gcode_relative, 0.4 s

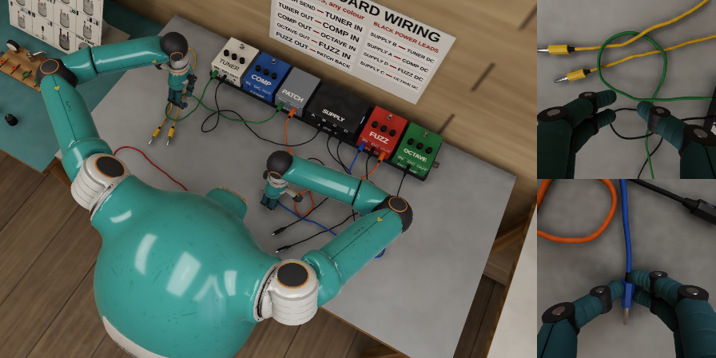R 324 -60 835, 0 0 -100, -99 11 0, 7, tips 0 -11 143, 12 12 145, -12 13 145. L 439 327 926, 0 1 -100, 100 0 0, 21, tips 0 20 145, 12 -19 146, -12 -19 147. Base. Camera -135 -241 2087, 37 17 -91, 49 -87 4

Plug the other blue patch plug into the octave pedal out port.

T1 G91 G1 X1.2 Y-0.9 Z38.9 A0.0 B0.1 C-0.5 S0.0
T1 M100 (thumb) 0.0 -4.0 2.4
T1 M100 (index) 0.0 3.6 1.6
T1 M100 (middle) 0.0 3.7 1.9
T2 G91 G1 X-50.6 Y18.4 Z-4.2 A-0.1 B0.4 C-45.5 S21.9
